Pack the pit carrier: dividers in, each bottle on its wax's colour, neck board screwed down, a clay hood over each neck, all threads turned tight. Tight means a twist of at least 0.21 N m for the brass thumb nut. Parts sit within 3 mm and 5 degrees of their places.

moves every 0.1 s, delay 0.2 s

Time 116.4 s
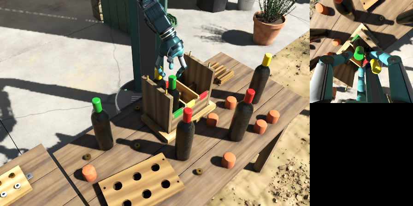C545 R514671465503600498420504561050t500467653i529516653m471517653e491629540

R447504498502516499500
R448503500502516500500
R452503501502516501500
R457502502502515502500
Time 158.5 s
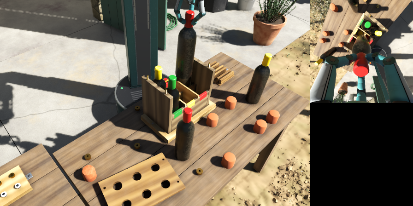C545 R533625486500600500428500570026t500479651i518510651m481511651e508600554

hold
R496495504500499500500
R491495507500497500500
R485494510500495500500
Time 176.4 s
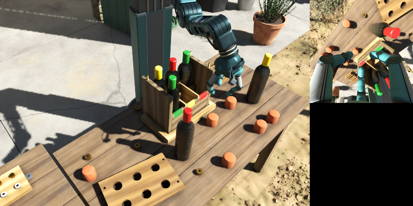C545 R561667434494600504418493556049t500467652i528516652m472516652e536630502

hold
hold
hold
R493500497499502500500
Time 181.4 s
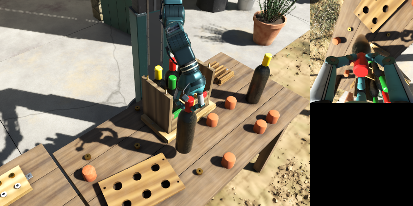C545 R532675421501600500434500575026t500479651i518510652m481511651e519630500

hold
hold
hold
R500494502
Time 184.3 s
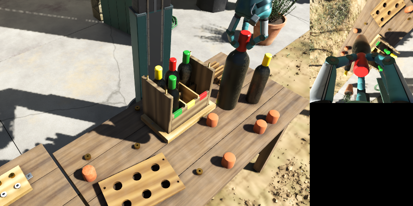C545 R570608425500600500428500569026t500479651i518510652m481511651e543586489

R507486504i473481480m525484483
Ri473481480m525484483
Ri473481480m525484483
Ri473481480m526484483
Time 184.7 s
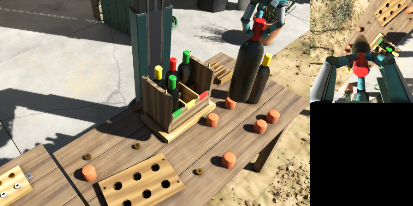C545 R576602426500600500427500568026t500479651i518510652m481511651e546581490

Ri473481480m526484483
R499494503i473481480m525484483
Ri473481480m525484483
R498493504500500500500i473480480m525484483
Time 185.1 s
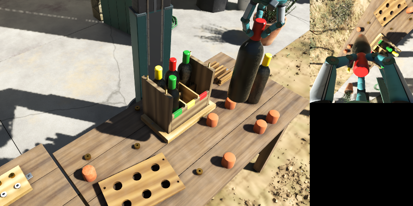C545 R576602426500600500427500568026t500479651i518510652m481511651e545581490

Ri473480480m525484483
Ri473480480m526484483
Ri473480480m525484483
Ri473480480m525484483
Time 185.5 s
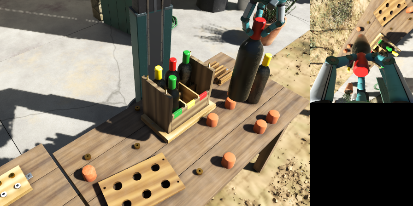C545 R576601426500600500427500568026t500479651i518510652m481511651e545581490

Ri474480480m525484483 B498500499
Ri474480480m526484483 B490500497
Ri474480480m525484483 B478500494
Ri474480480m525484483 B465500489
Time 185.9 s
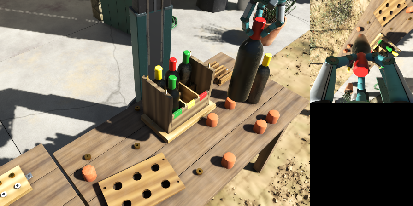C545 R576601426500600500427500568026t500479651i518510652m481511651e545581491

Ri474480480m526484483 B454501485
Ri474480480m526484483 B445501482
Ri474480480m525484483 B439501482
Ri474480480m525484483 B435501482
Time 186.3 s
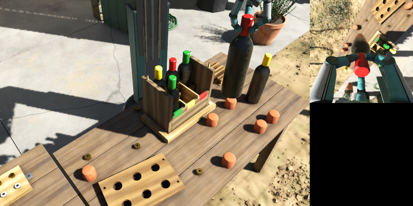C545 R564602438500600500429500571026t500479651i518510652m481511651e533581506

Ri474480480m525484483 B434501481
Ri474480480m525484483 B435501482
Ri474480480m525484483 B439501483
Ri474480480m525484483 B444501484
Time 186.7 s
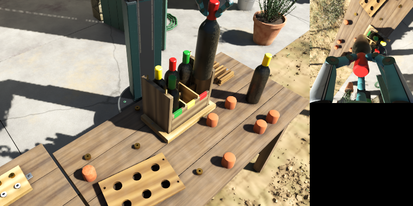C545 R543601461500600500433500574026t500479651i518510652m481511651e516581530

Ri474480480m525484483 B453501487
Ri474480480m525484483 B462501490
Ri474480480m525484483 B474501494
Ri474480480m525484483 B487501497
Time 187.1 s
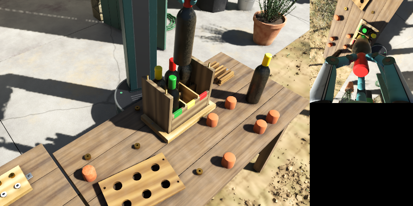C545 R526601481500600500436500577026t500479651i518510652m481511651e504581548

Ri474479480m525484483
Rt501522488i474479480m525484483
Rt501522488i474479480m525484483
Rt501522488i474479480m525484483
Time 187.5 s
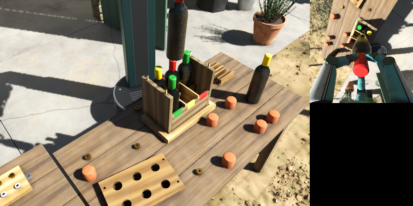C545 R524601484500600500437500578026t500479651i518510652m481511651e503581551

Rt501522488i474479480m525484483
Rt501522488i474479480m525484483
Rt501522488i474479480m525484483
Rt501522488i474479480m525484483
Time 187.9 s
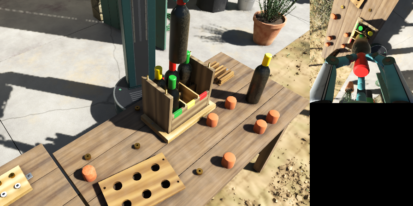C545 R524601484500600500437500578026t500479651i518510652m481511651e503581551

Ri474479480m525484483
Rt501522488i474479480m525484483
R500495503t501522488i474479480m525484483 B500500500
R502496504t501522488i474479480m525484483
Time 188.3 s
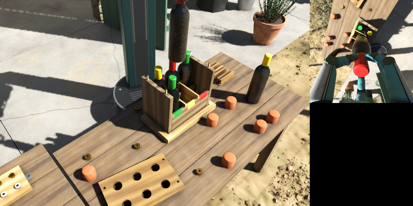C545 R524601483500600500437500578026t500479651i518510652m481511651e503581551

R506498502i474479479m525484483
R512504499i474479480m525484483
R517511497500499500500i474479480m525484483
R521519496t501523488i474479480m525484483
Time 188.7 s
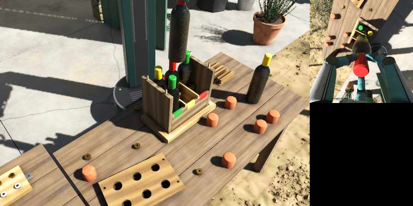C545 R526602483500600500437500578026t500479651i518510652m481511651e504581552

R523525496499499500500t501523488i474479479m525484483
R523530498499499500500i474479479m525484483
R522532503500498500500t501523488i474479479m525484483
R521533508t501523488i474479479m525484483
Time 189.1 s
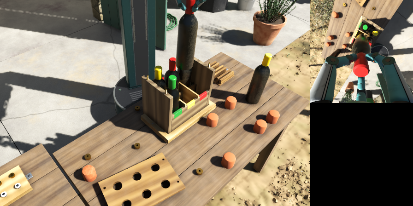C545 R535613481500600500436500577026t500479651i518510652m481511651e509585553

R520534514t501523488i474479479m525484483
R519534518t501523488i474479479m525484483
R517531521t501523488i474479480m524484484
R513526521499499500500t501523488i474479480m524484484
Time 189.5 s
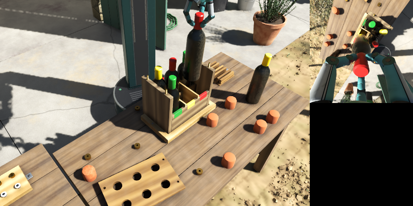C545 R544630484500600500435500576026t500479651i518510652m481511651e514600556

R510521518t501523488i474479480m524484484
R506516514t501523488i474479480m524484484
R504511510t501523488i474479480m524484484
Rt501523488i474479480m524484484
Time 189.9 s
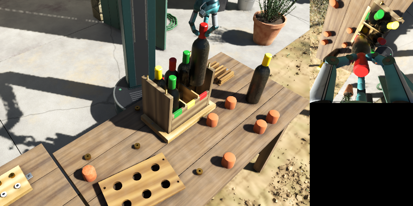C545 R550643491500600500434500575026t500479651i518510652m481511651e517614561

R500497502t501523488i474479480m524484484
Rt501523488i474478480m524484484
Rt501523488i474478480m524484484
Rt501523488i474478480m524484484
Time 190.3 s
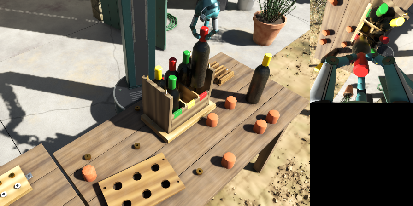C545 R551646492500600500434500575026t500479651i518510652m481511651e517616562

Rt501523488i474478480m524484484
Rt501523488i474478480m524484484
R499495501t501523488i474478480m524484484
Rt501523488i474478480m524484484
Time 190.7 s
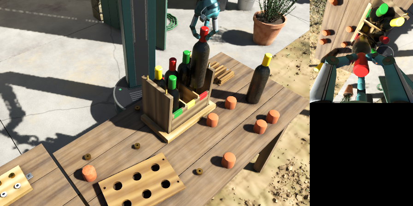C545 R551646492500600500434500575026t500479651i518510652m481511651e517615562

Rt501523488i474478480m524484484
Rt501523488i474478480m524484484
Rt501523488i474478480m524484484
R500496503t501523488i474478480m524484484
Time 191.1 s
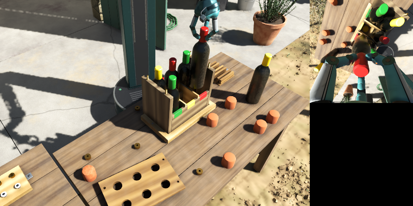C545 R551646492500600500434500575026t500479651i518510652m481511651e517615562

R501498505500500499500t501523488i474478480m524484484
R502500507t501523488i474478480m524484484
R502501508t501523488i474478480m524484484
R502502507t501523488i474478480m524484484
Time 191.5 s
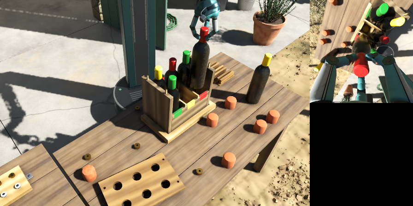C545 R551647493500600500434500575026t500479651i518510652m481511651e517617563

R501502505t501523488i474478480m524484484
R500504503t501523488i474478480m524484484
R499507502t501523488i474478480m524484484
R499510502t501523487i474478479m524484484
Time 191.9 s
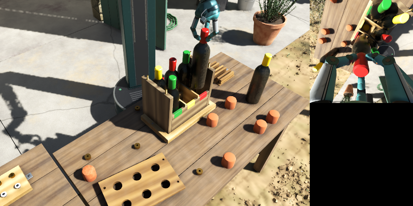C545 R552650495500600500434500575026t500479651i518510652m481511651e517620564

R499510502t501523487i474478479m524484484
R500508501t501523487i474478479m524484484
R502505499t501523487i474478479m524484484
R502503499t501523487i474478479m524484484
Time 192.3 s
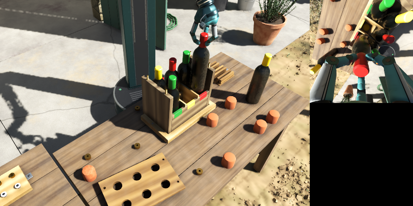C545 R552656495500600500434500575026t500479651i518510652m481511651e516622565

R501503500500500499500t501523487i474478479m523484484
R499513502t501523487i474478479m523484484
R497527502t501523487i474478479m523484484
R496538503t501523487i474478479m523484484
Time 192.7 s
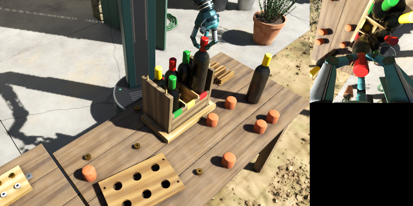C545 R553660494501600500434500575026t500479651i518510651m481511651e516623566

R496541503499500500500t501523487i474478479m523484484
R496536503t501523487i474478479m523484484
R497526503499500499500t501523487i474478479m523484484
R498514502t501523487i474478479m523484484
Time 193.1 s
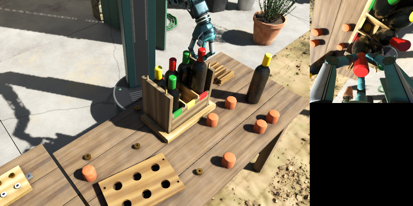C545 R552678495501600500434500575026t500479651i518510652m481511651e515630569

R498507502t501523487i474477479m523484484
R499501501499500500500t501523487i474477479m523484484
R499497501t501523487i474477479m523484484
Rt501523487i474477479m523484484
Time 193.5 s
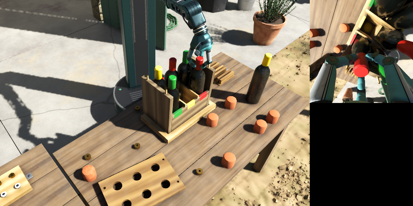C545 R551686495501600500434501575026t500479651i518510652m481511651e514631570

Rt501523487i475477479m523484484
Rt501523487i475477479m523484484
Rt501523487i475477479m523484484
R500494501t501523487i475477479m523484484
R500494500t501523487i475477479m523484484
Rt501523487i475477479m523484484
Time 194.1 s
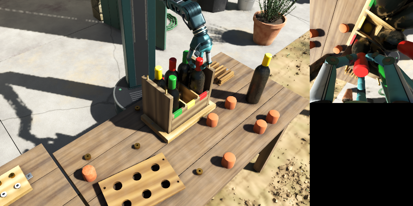C545 R551686495501600499434501575026t500479651i518510652m481511651e514631570

Rt501523487i475477479m523484484
Rt501523487i475477479m523484484
Rt501523487i475477479m523484484
Rt501523487i475477479m523484484
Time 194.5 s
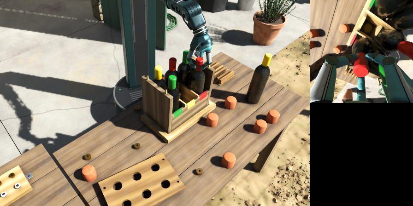C545 R551686495501600499434501575026t500479651i518510652m481511651e514631570

R500495502t501523487i475477479m523484484
R500496503t501523487i475477479m523484484
R500498503t501523487i475477479m523484484
R500503502t501517492i480485487m517489490
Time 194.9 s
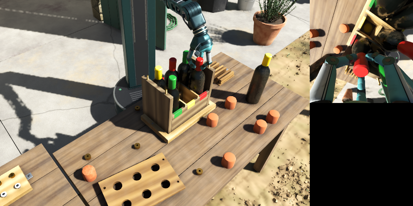C545 R551686495501600499434501575026t500479651i518510651m481511651e514631570

Rt500505498i494495497m505496498
Rt500499500i501500500m499500500
Rt500499500i501501500m499501500
Rt500499500i501501500m499501500
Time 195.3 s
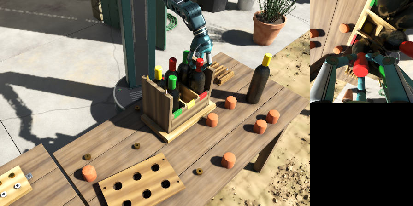C545 R552687495501600499434502575027t500478652i519511652m480511651e514631570

Rt500499499i501501499m498501499
Rt500494499i507504500m494503500
Rt500493499i507504500m494503501
Rt500493500i507504501
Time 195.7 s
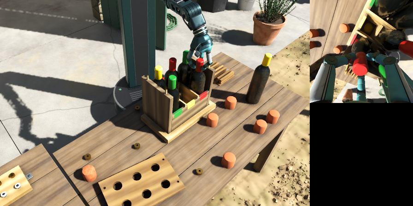C545 R551687495501600499434502575033t500474652i520512652m478512651e514631570

hold
Rt500499501m498501501
hold
hold
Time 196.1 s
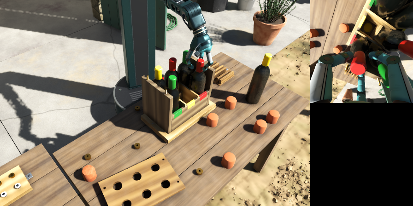C545 R551687495501600499434502575048t500467652i528516652m473516652e514631570

Rt500501500
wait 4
R500501499
hold
R500501499
hold
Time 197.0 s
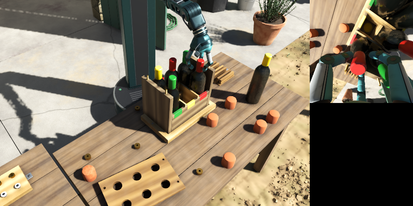C545 R551688495501600499434501575048t500468652i528516652m472516652e514631570

hold
R502492498
R503483497
R503472497
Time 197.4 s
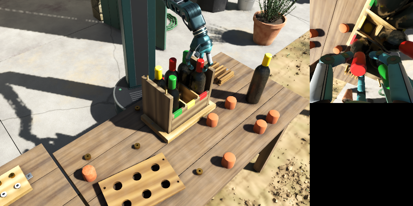C545 R551687495501600499434502575048t500468652i528516652m472516652e514630570

R502467499t500499500i501501500m499501500
R501468501
R502476505501500501500
R506487513502500503500
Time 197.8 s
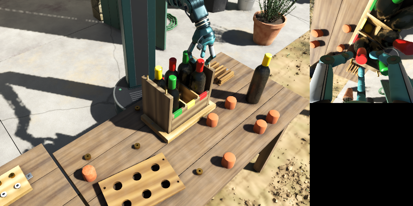C545 R552674494502600499434502575049t500467652i528516653m472516653e515628568

R511495520502499504500
R519501524502495503500
R523502524501491501500
R520501518501491499500
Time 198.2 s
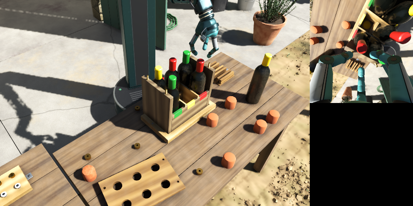C545 R557671501498600501432497573050t500467652i529517653m471517653e519630571

R513500510501494499500
R505499503501497499500
hold
R500500500
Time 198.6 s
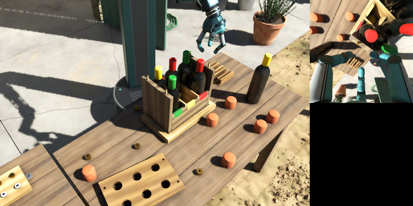C545 R563671507498600502425497567050t500467652i529517653m471517653e521631573

hold
B501500501
R500500500 B508500509
B521500524
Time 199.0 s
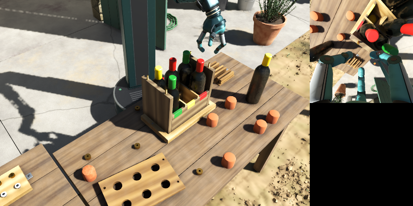C545 R563671507499600502425497566050t500467652i529517653m471517653e521631573

R502502498 B537501542
R504504496 B549502556
B557503564
R504503497500499501500 B560504567
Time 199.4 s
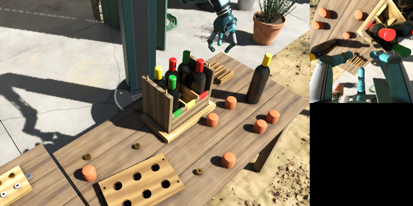C545 R583670505499600502419498558050t500467652i529517653m471517653e535631565

R502500501 B558503565
B551503557
B540502544
B527501529
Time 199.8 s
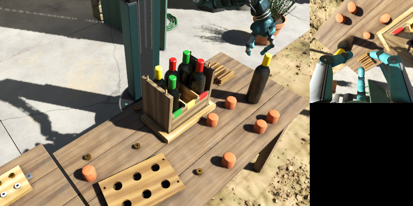C545 R621672503497600501409497541050t500467652i529517653m471517653e561631555

R496498501 B512500511
R495498500500501499500
hold
hold
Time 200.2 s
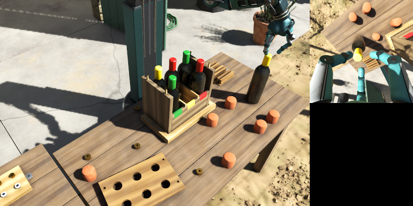C545 R632672504497600501407497536050t500467652i529517653m471517653e568631553

hold
hold
hold
hold
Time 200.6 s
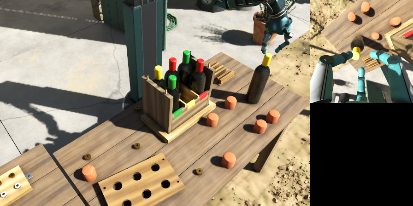C545 R631671505498600501407498537050t500467652i529517653m471517653e568631553

hold
R501499505499499499500
R504500509499498499500
R507502511499497499500
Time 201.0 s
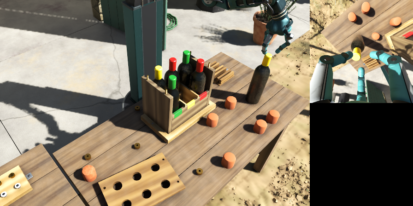C545 R631671505499600501407498537050t500467652i529517653m471517653e568632553

R508503510500497499500
R506508508500498499500
R503510504
R500507501
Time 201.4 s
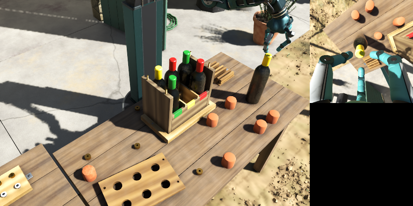C545 R634673509500600500406500533050t500467652i529517653m471517653e568633556

R500502500
hold
hold
R501507499
R501515499
